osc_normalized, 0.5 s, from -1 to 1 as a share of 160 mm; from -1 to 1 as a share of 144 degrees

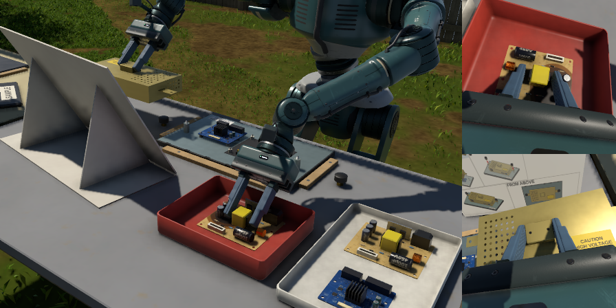R 515 -338 150, 76 0 -65, 0 -100 0, 43. L 750 174 24, 74 1 -67, 1 -100 -1, 44. Base. Camera 1392 586 520, -74 -51 -44, -58 81 3

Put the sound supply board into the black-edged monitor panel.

[0.000, 0.000, 0.000, 0.000, 0.000, 0.000, 0.39, -0.074, 0.043, 0.361, 0.000, 0.000, 0.000, 0.14, 0.000, 0.000, 0.000]
